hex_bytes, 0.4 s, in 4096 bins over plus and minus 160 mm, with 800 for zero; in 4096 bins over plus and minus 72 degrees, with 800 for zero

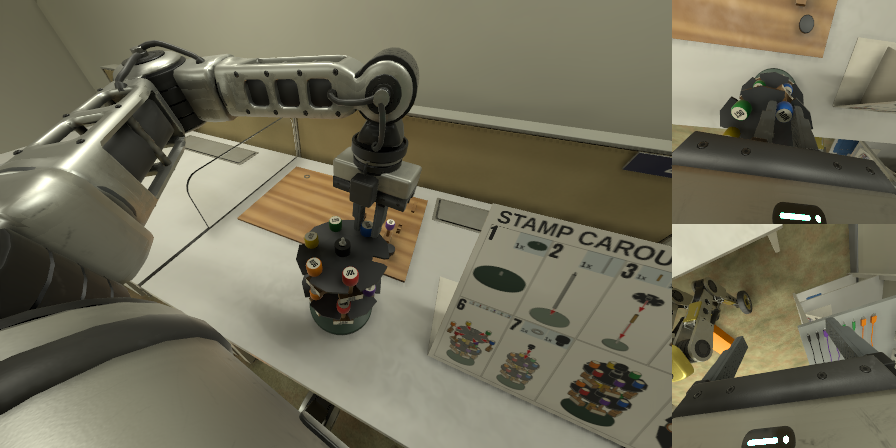R 496 199 -365, 0 100 0, 85 0 -52, 110. L 54 272 271, 0 100 0, 85 0 -53, 22. Base. Head 31 45. Camera 481, 0 70 71, 100 0 0

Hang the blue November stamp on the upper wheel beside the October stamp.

8008008008008008000007DA8548078008006BCFED800800800800800
